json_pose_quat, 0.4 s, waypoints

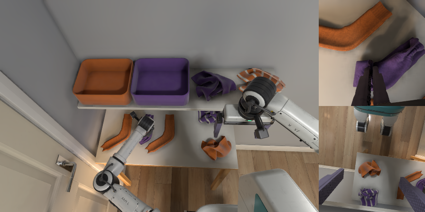R 372 13 1205, 0 0 -100, 0 100 0, 128. L 536 428 794, 20 24 -95, 83 -55 4, 6. Base. Camera 56 202 1923, 51 11 -86, 6 -99 -8
{"right": {"position": [0.372, 0.013, 1.205], "rotation": [0.000, 0.000, 1.000, 0.000], "gripper": 0.128}, "left": {"position": [0.536, 0.428, 0.794], "rotation": [0.058, -0.868, -0.471, -0.148], "gripper": 0.006}, "base": [0.000, 0.000, 0.000]}

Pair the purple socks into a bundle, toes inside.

{"left": {"position": [0.544, 0.422, 0.790], "rotation": [0.060, -0.860, -0.480, -0.161], "gripper": 0.021}}
